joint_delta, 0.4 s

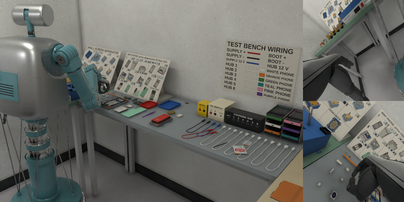R joints 21 14 -28 118 -8 -96 44, 472 -168 840, 0 0 -100, 96 -28 0, 0, tips 18 35 106, 19 55 108, 6 44 65. L joints -66 -9 23 128 60 -29 -56, 80 306 720, 0 0 -100, -100 -1 0, 96, tips 15 12 123, 21 -106 124, 4 -106 125. Torso joints 296. Base. Camera -1157 -1361 1543, 83 42 -36, 45 -89 -1

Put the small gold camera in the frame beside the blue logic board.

R454595593538598544465500t501504498i500498498m500500500
